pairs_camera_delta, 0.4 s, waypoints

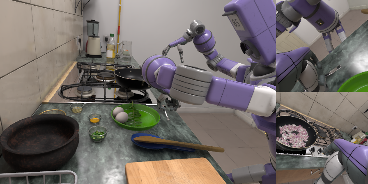R 212 -200 1076, -10 93 35, -93 -22 30, 96, tips 15 -12 123, 21 106 124, 4 106 125, -13 107 122. L 134 88 809, -10 90 41, -99 -7 -10, 10, tips 17 -29 106, 18 -65 108, 6 -44 74, -10 -40 66. Camera 1252, 10 -93 -35

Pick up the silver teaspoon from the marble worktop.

R: position x=+0 y=+0 z=+0 | L: position x=-3 y=+15 z=+11 rotation rx=+0.3 ry=-0.1 rz=+0.2 grip=-1 thumb thumb_x=+0 thumb_y=+0 thumb_z=+0 index index_x=+0 index_y=+0 index_z=+0 middle middle_x=+0 middle_y=+0 middle_z=+1 ring ring_x=+0 ring_y=+0 ring_z=+1
